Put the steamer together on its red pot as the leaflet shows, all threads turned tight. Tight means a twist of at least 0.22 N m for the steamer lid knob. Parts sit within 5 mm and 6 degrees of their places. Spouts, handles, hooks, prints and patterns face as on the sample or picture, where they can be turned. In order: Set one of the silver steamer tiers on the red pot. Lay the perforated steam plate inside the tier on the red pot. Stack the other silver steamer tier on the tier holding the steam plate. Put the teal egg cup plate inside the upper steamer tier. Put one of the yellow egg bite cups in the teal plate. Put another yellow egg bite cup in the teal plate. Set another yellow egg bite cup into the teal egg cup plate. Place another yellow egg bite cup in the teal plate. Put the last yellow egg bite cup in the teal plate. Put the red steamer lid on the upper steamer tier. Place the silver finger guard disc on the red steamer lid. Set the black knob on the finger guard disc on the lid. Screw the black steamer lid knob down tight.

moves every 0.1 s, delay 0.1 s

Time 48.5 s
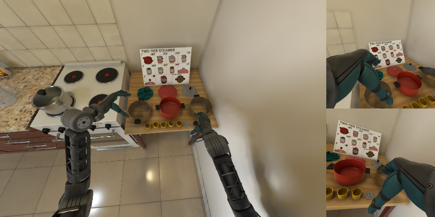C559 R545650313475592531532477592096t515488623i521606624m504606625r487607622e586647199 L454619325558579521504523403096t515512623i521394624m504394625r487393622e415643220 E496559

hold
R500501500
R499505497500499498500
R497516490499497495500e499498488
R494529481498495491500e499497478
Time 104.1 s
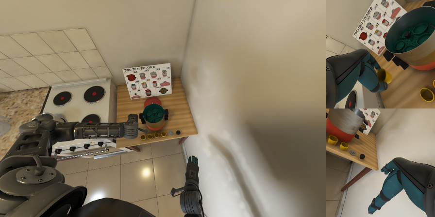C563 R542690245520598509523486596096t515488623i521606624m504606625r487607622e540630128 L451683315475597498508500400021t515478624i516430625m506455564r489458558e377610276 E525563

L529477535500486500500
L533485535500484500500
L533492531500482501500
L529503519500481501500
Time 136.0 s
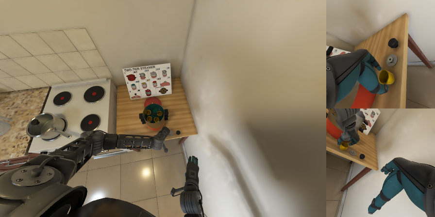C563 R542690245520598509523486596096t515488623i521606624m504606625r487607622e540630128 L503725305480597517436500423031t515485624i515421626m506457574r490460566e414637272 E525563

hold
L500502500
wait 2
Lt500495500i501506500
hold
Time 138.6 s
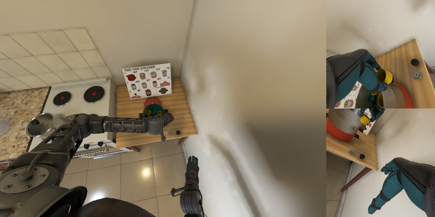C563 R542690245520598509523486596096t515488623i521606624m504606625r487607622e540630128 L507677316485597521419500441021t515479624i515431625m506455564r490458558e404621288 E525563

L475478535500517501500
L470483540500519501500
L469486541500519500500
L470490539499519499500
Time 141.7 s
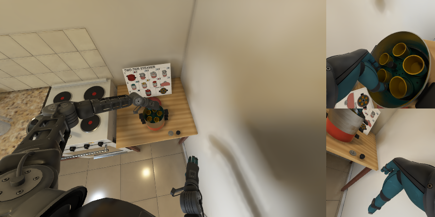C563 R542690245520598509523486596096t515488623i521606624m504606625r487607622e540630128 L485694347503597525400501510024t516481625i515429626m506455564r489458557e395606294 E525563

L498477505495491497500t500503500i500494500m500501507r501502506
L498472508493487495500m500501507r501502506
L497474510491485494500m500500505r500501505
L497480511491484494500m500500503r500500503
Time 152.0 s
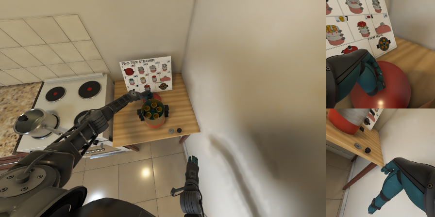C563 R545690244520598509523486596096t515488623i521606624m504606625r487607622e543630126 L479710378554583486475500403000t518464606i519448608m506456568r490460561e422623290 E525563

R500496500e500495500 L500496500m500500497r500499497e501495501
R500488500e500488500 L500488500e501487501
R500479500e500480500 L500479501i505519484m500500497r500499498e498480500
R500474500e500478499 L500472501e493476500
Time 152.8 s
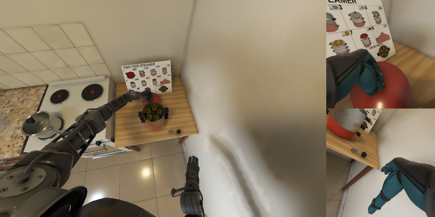C563 R542686244520598509524486596096t515488623i521606624m504606625r487607622e538627126 L478706380554583485473500404000t517464606i519449608m507456563r490458556e418619293 E525563

R500483500e500480501 L500482500e504480500
R500490501e500484501 L499488501e509485500
hold
hold
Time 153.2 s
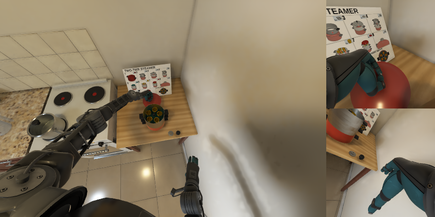C563 R537689245520598509523486596096t515488623i521606624m504606625r487607622e534629127 L472709380554583486474500403000t517464606i519449608m507455563r490457556e414621293 E525563

hold
hold
R500499500 L500498501
L499493501500499500500
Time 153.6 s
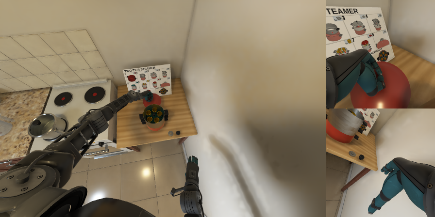C563 R537690245520598509523486596096t515488623i521606624m504606625r487607622e534630128 L472710380554583486474500403000t517464606i519449608m507455563r490457556e415622293 E525563

L498485502500498500500
L495473503500497500500
L495461503500496500500
L494452502500496500500
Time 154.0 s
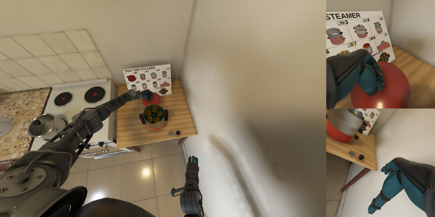C563 R537690245520598509523486596096t515488623i521606624m504606625r487607622e534630127 L472705380555583487477500403000t517464606i519449608m507455563r490457556e407619293 E525563

L493448502500495499500
L494451500499494499500e470451514
L497456498499494499500
L502467494499494499500
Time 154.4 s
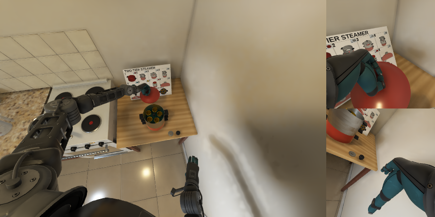C563 R537690245520598509523486596096t515488623i521606624m504606625r487607622e534630127 L469685381555583491483501401000t517464606i519449608m507455563r490457556e391602298 E525563

L507480489499494500500
L510487487499494500500
L513489485499493500500
L520493478500490500500e494526483
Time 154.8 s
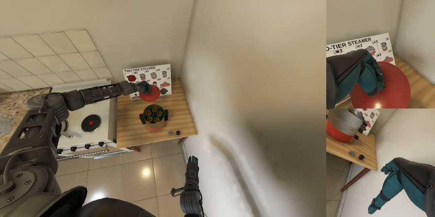C563 R537690245520598509523486596096t515488623i521606624m504606625r487607622e534630128 L470676378555583495491500400000t517464606i519449608m507455563r490457556e385596297 E525563

L528499469500487500500
L528503462500484500500
L522502461501483499500
L511504458501482499500
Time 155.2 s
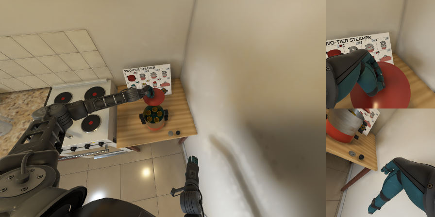C563 R537690245520598509523486596096t515488623i521606624m504606625r487607622e534630128 L480674366555583504509499400000t517464606i519449608m507455563r490457556e384607290 E525563

L502506455500482500500
L495505454500482500500e495513484
L491505456500483500500
L491505462500486500500
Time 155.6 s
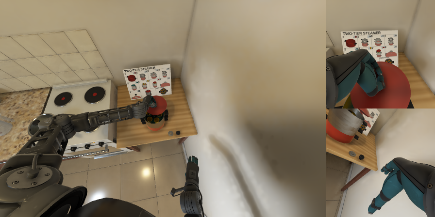C563 R537690245520598509523486596096t515488623i521606624m504606625r487607622e534630128 L482676348553583519535500406000t517464606i519449608m507455563r490457556e383615283 E525563

L493505470499489500500
L496502483499493500500
hold
hold
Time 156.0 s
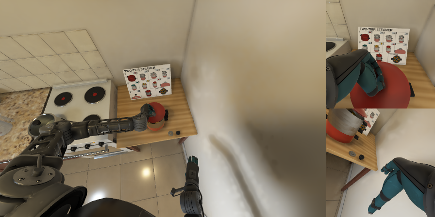C563 R537690245520598509523486596096t515488623i521606624m504606625r487607622e534630128 L479678336549583528550499414000t517464606i519449608m507455563r490457556e382619278 E525563

hold
L500502500
L499505500
L499509499
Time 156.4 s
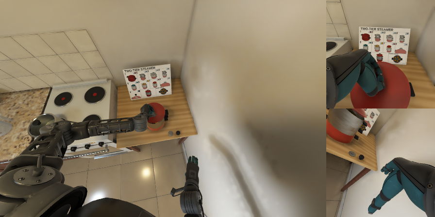C563 R537690245520598509523486596096t515488623i521606624m504606625r487607622e534630127 L479678336549583528550499414000t517464606i519449608m507455563r490457556e382620278 E525563

L499511499
L500510500
L499508501
hold
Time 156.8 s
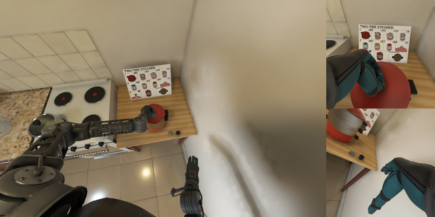C563 R537690245520598509523486596096t515488623i521606624m504606625r487607622e534630128 L479683336549583527550499414000t517464606i519449608m507455563r490457556e383621277 E525563

L500501499
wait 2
L500501500t501489494i502511493
Lt499500500i500501500
L500500500t500502500i500498500
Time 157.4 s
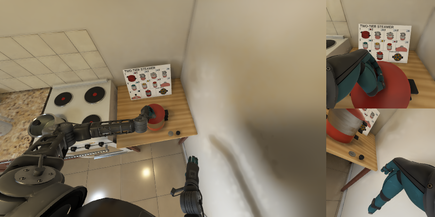C563 R537690245520598509523486596096t515488623i521606624m504606625r487607622e534630127 L478684336549583528550499414000t517464607i520449608m507455563r490457556e383621276 E525563

L500499500t500505500i499495500
L500497499t500510500i498486500m500501503r500501502
L501494498t499515500i497481499m500501507r500501505
L503489491t499509500i498486499m500501508r500501505e499497502
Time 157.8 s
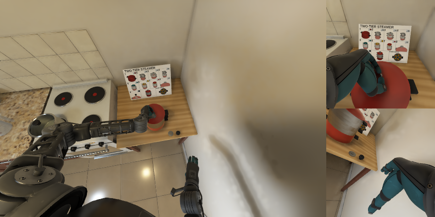C563 R537690245520598509523486596096t515488623i521606624m504606625r487607622e534630127 L478683336549583527550499414010t517472607i518439608m507456564r490457557e383621276 E525563

L505485482500499500500t500503500m500500506r500501505e499498501
L509486469m500500505r500501505e501504496
L513491458500499500500r500501504e505511491
L518500453500498500500r500501503e513519488
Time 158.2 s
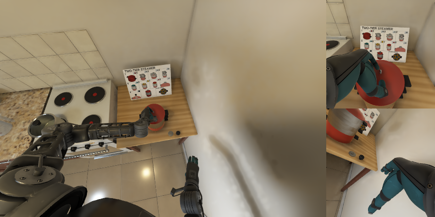C563 R537690245520598509523486596096t515488623i521606624m504606625r487607622e534630127 L481677326548583528551499414020t517478607i517428607m507457573r490459564e382621276 E525563

L522509453500498500500e520525486
L525520456500498500500e526528483
L526528461500497500500e530528482
L526535472500497500500e532525483
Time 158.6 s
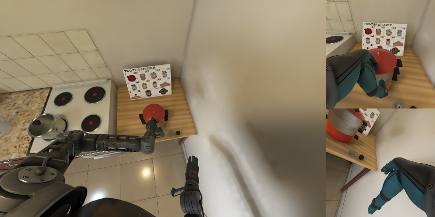C563 R537690245520598509523486596096t515488623i521606624m504606625r487607622e534630128 L490682307547583529554499416020t517478607i517428607m507457574r490460566e389630270 E525563

L525540483500497500500e532522485
L523545496500497500500e533518489
L522549505500496500500e535515492
L520551511500496500500e537512493
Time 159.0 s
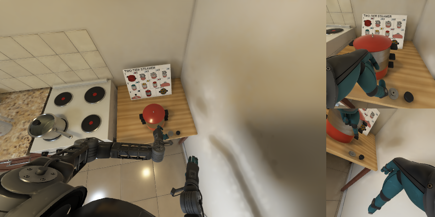C563 R537690245520598509523486596096t515488623i521606624m504606625r487607622e534630128 L501700302546583532558500418020t517478607i517428607m507457574r490460566e403640264 E525563

L520552512500496500500e539510493
L519552512500497500500e542508493
L519550512500497500500e545506494
L516542511500497500500
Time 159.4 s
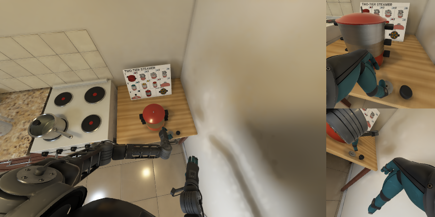C563 R537690245520598509523486596096t515488623i521606624m504606625r487607622e534630128 L509722307544583535562500422020t517478607i517428607m507457574r490460566e420644261 E525563

L512533508
L506518504499499501500
L501507501
hold
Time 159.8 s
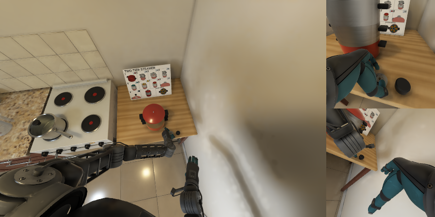C563 R537690245520598509523486596096t515488623i521606624m504606625r487607622e534630127 L514733310543583535564499423020t517478607i517428607m507457574r490460566e434645259 E525563

hold
L499503500t500499500
L499507501500499499500t500496499i500503499
L500511501t500499500i500501500
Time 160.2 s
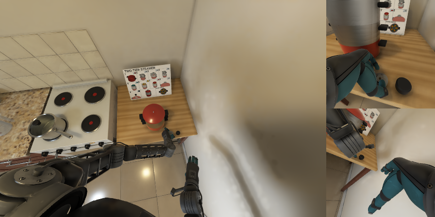C563 R537690245520598509523486596096t515488623i521606624m504606625r487607622e534630127 L513734310543583535564499423020t517477607i517429607m507457574r490460566e435645259 E525563

L500512501t500496499i500504499m500500499r500500499
L500508500t500501500i500500501m500500501r500500501
Lt500501500r500500501
hold
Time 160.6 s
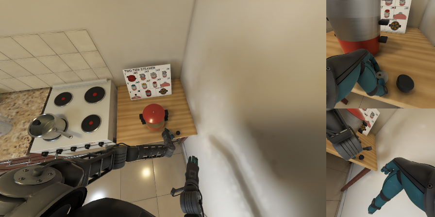C563 R537690245520598509523486596096t515488623i521606624m504606625r487607622e534630127 L513738310543583536565499424016t517475606i517431607m507457574r490460566e438645258 E525563

hold
Lt500496501i500504501
hold
Lt500496500i500505500
Lt500501500i501505500
Lt500503500i501505500
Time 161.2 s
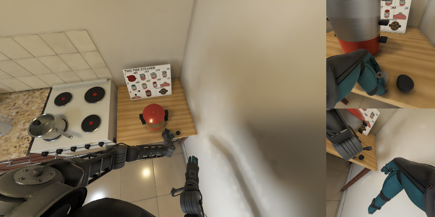C563 R537690245520598509523486596096t515488623i521606624m504606625r487607622e534630127 L513738310543583536565499424012t517472607i517435608m507457575r490460566e438645258 E525563

Li500505500
Lt500499499i500501499m500500499
Lt500495498i501502498m500500498r500500498
Lt500492498i501505497m500500497r500500497
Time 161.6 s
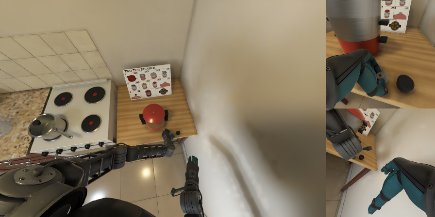C563 R537690245520598509523486596096t515488623i521606624m504606625r487607622e534630127 L513738310543583536565499424012t518475606i518440608m507457575r490460566e438645258 E525563

Li501505498m500500497r500500497
Lt499499500i500504499m500500497r500500497
L499497500t499498499i500505498m500500497r500500497
L498492499i501506497m500500497r500500497
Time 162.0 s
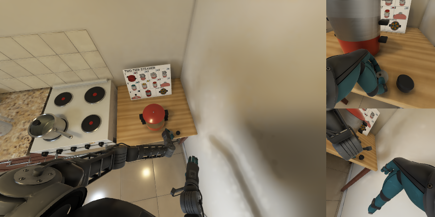C563 R537690245520598509523486596096t515488623i521606624m504606625r487607622e534630127 L513738310543583536565499424009t518471606i518438608m507457571r490460563e438645258 E525563

L496480498i501505497m500500497r500500497
L493470497t500500499i501503498m500500497r500499497e472500507
L489460496m500500497e465498508
L487453495501500500500t500499498i501504498m500499498e463497508
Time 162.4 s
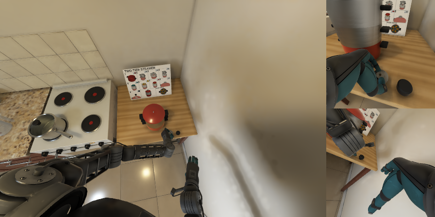C563 R537690245520598509523486596096t515488623i521606624m504606625r487607622e534630127 L512730309543583535565499424009t518471607i518438608m507456567r490459559e431645259 E525563

L486449493t499498498m500499498r500499498e463496506
L485448493t499497499i500505498m500499498e466494506
L485448494t500496498i501506497e469493506
L484448496t500495498i501507497r500499499e473492506
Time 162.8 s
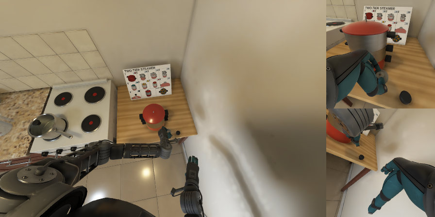C563 R537690245520598509523486596096t515488623i521606624m504606625r487607622e534630127 L506710306543583536565499424010t518472606i518438607m507455564r490458557e415643262 E525563

L483452501m500500499e475490508
L482457509i501508496e476488510
L480462521e477486514
L478467531
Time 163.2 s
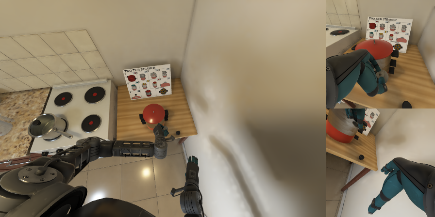C563 R537690245520598509523486596096t515488623i521606624m504606625r487607622e534630127 L499690307543583536565499424009t518471607i518438608m507455563r490457556e404639265 E525563

L476472537t499497498i501507497
L475476539t499500498i501504498
L475484539m500500501r500500501e478480515
L476493538
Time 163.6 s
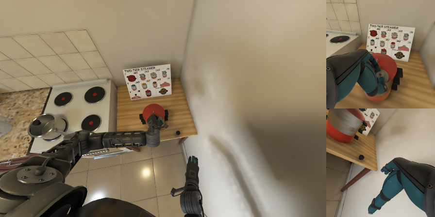C563 R537690245520598509523486596096t515488623i521606624m504606625r487607622e534630127 L490679319543583536565499424009t518471607i518438608m507455563r490457556e395632271 E525563

L479502533t499500499m500500502r500501502
L483506526i500503499
L490505514
L496503505t500498500i501504499
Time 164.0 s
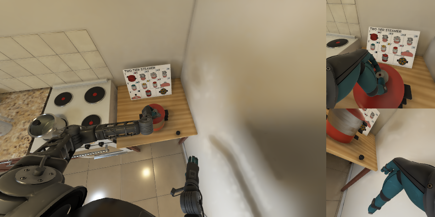C563 R537690245520598509523486596096t515488623i521606624m504606625r487607622e534630127 L480677334543583536565499424010t517472606i518439607m507455564r490458558e388626275 E525563

L500501500
hold
hold
L501502500499500501500
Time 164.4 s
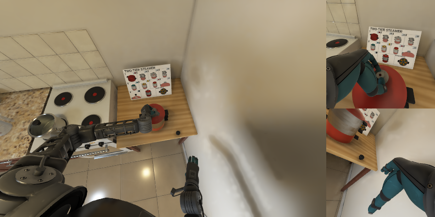C563 R537690245520598509523486596096t515488623i521606624m504606625r487607622e534630127 L479677336543583536565499424010t518472607i519439608m507455565r490458558e388626275 E525563

L501504500497500501500
L500505501497500501500
L500505501498500501500
L500506500498500502500
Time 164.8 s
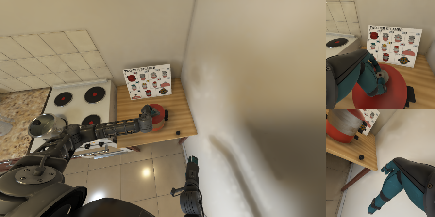C563 R537690245520598509523486596096t515488623i521606624m504606625r487607622e534630127 L479679336542584534565498424010t518471607i519439608m507455565r490458558e388626275 E525563

L500506500
L500506500
L500506500
L500506500
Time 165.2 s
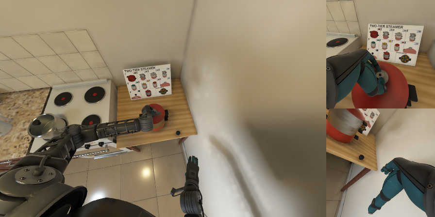C563 R537690245520598509523486596096t515488623i521606624m504606625r487607622e534630127 L479681336541585532565498424010t518471607i519439608m507455565r490458558e389627275 E525563

L500506500
L500506500
L500505500
hold
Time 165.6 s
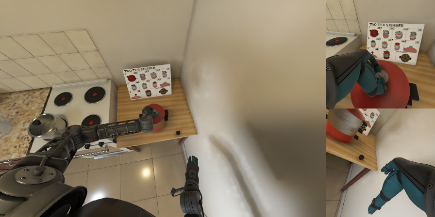C563 R537690245520598509523486596096t515488623i521606624m504606625r487607622e534630127 L479684336541585532565498424010t518471607i519439608m507455565r490458558e390628275 E525563

L500500500t500497498i500505498
Lr500500499
Lm500500499r500499499
hold
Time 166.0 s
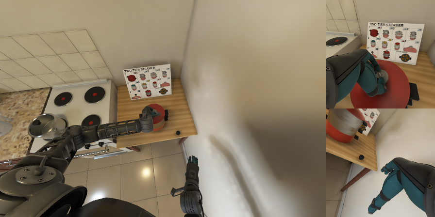C563 R537690245520598509523486596096t515488623i521606624m504606625r487607622e534630127 L479684336541585532565498424009t518471607i518439608m507455565r490458558e390628274 E525563

Lm500500498r500499499
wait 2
L499500500t500499499i500502499
Lt500501500i500499500m500500501
L500499500t500503500i500497500
L500498500t499505501i499495500
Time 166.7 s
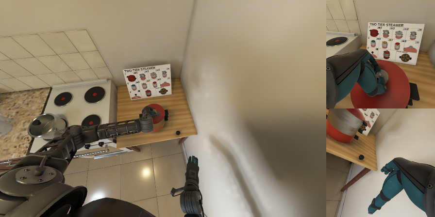C563 R537690245520598509523486596096t515488623i521606624m504606625r487607622e534630127 L479684336541585532565498424010t518471607i518438608m507455563r490457556e390628274 E525563

L503496499499502501500t499509501i499490500m500501504r500502504
L505494498499504502500t499504500i499493500m500501507r500501505
L512490496500507504500m500501507r500501505
L517487494499511506500m500500506r500501505
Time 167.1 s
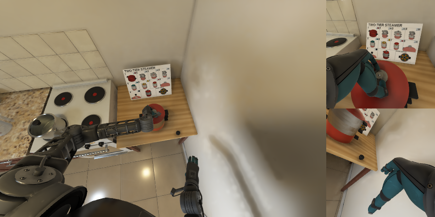C563 R537690245520598509523486596096t515488623i521606624m504606625r487607622e534630127 L480682335540586530563498422022t517479608i517429608m507456567r490458559e390627275 E525563

L523486493499514507500t500499499r500501504
L524488493499515508500m500500503r500501504
L524492491499514508500
L522496492499513507500e513499510
